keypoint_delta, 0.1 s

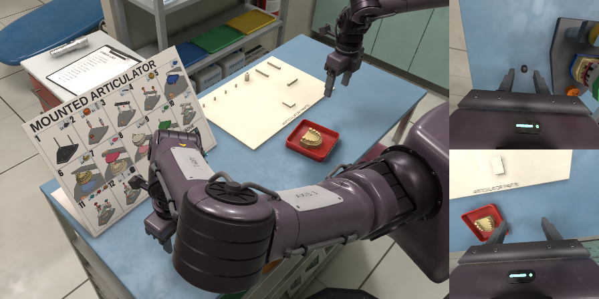R 339 674 917, 0 100 0, 75 0 67, 73. L -98 750 449, 0 100 0, 61 0 79, 40. Base. Camera 791, 1 72 70, 100 -1 0

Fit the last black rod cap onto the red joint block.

R500500500 L500508500500500499500500499 B500500500
